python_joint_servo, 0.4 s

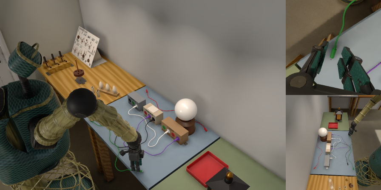R joints 156 35 -10 132 -64 -29 70, 503 -410 59, 0 0 -100, 57 82 0, 34. Torso joints 581. Camera 212 -1362 1335, 28 74 -61, 92 -39 -6
arm.servo_j([2.718, 0.603, -0.177, 2.309, -1.108, -0.511, 1.213])
arm.gripper.move(0.034)
torso.move(0.581)

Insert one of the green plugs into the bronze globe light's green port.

arm.servo_j([2.675, 0.585, -0.176, 2.306, -1.128, -0.469, 1.237])
arm.gripper.move(0.023)
